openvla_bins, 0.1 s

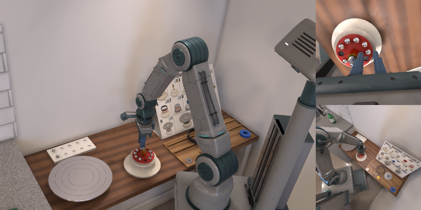R -71 165 1505, -11 83 55, -27 -56 79, 21. Base. Camera 1060, 10 -83 -54

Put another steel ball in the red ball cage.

118 122 123 128 128 128 48 128 128 128
